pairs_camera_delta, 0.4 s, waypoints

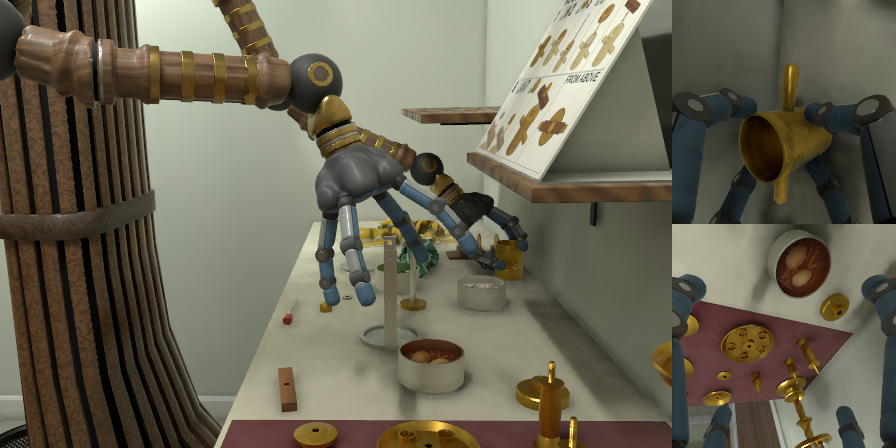R 83 64 863, 40 91 0, 81 -36 -46, 195, tips 0 -110 179, 109 0 179, 0 109 179, -109 0 179. L 410 74 1500, 66 74 -12, -62 46 -64, 65, tips 0 42 180, 51 0 180, 0 -42 179, -51 -1 179. Camera 1209, -2 -98 -19

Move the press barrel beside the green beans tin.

R: position x=+0 y=+0 z=+0 thumb thumb_x=+0 thumb_y=+0 thumb_z=+0 index index_x=+0 index_y=+0 index_z=+0 middle middle_x=+0 middle_y=+0 middle_z=+0 ring ring_x=+0 ring_y=+0 ring_z=+0 | L: position x=+0 y=+0 z=+1 rotation rx=-0.1 ry=+0.0 rz=-0.1 grip=-19 thumb thumb_x=+0 thumb_y=-22 thumb_z=-11 index index_x=-39 index_y=-1 index_z=-16 middle middle_x=+0 middle_y=+33 middle_z=-17 ring ring_x=+40 ring_y=+1 ring_z=-16
